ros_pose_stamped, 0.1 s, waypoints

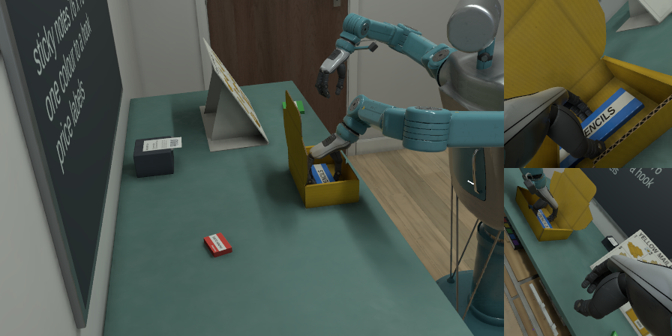R 458 -349 956, 0 0 -100, 94 35 0, 25, tips 15 27 125, 21 66 125, 4 67 125. L 576 -3 838, 2 0 -100, -100 1 -2, 48, tips 14 -12 124, 21 -74 126, 4 -75 125. Base. Camera 903 1330 1582, -9 -89 -46, -99 13 -6
right_pose: {position: {x: 0.4580, y: -0.3494, z: 0.9561}, orientation: {x: -0.572, y: -0.821, z: 0.000, w: 0.001}}
right_gripper: {position: 0.0249}
right_thumb: {thumb_x: 0.0153, thumb_y: 0.0266, thumb_z: 0.1246}
right_index: {index_x: 0.0209, index_y: 0.0664, index_z: 0.1254}
right_middle: {middle_x: 0.0041, middle_y: 0.0666, middle_z: 0.1254}
left_pose: {position: {x: 0.5762, y: -0.0026, z: 0.8378}, orientation: {x: -0.705, y: 0.709, z: -0.007, w: 0.007}}
left_gripper: {position: 0.0479}
left_thumb: {thumb_x: 0.0145, thumb_y: -0.0115, thumb_z: 0.1242}
left_index: {index_x: 0.0210, index_y: -0.0742, index_z: 0.1256}
left_middle: {middle_x: 0.0042, middle_y: -0.0746, middle_z: 0.1254}
base: {forward: 0.0000, left: 0.0000, turn_left: 0.000}

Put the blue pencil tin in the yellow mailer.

right_pose: {position: {x: 0.4585, y: -0.3494, z: 0.9557}, orientation: {x: -0.566, y: -0.824, z: 0.001, w: 0.001}}
right_gripper: {position: 0.0254}
right_thumb: {thumb_x: 0.0146, thumb_y: 0.0271, thumb_z: 0.1237}
right_index: {index_x: 0.0211, index_y: 0.0668, index_z: 0.1258}
right_middle: {middle_x: 0.0040, middle_y: 0.0675, middle_z: 0.1263}
left_pose: {position: {x: 0.5759, y: -0.0022, z: 0.8352}, orientation: {x: -0.710, y: 0.704, z: -0.006, w: 0.008}}
left_gripper: {position: 0.0511}
left_thumb: {thumb_x: 0.0144, thumb_y: -0.0093, thumb_z: 0.1242}
left_index: {index_x: 0.0211, index_y: -0.0765, index_z: 0.1257}
left_middle: {middle_x: 0.0042, middle_y: -0.0769, middle_z: 0.1255}
base: {forward: -0.0003, left: -0.0001, turn_left: 0.000}
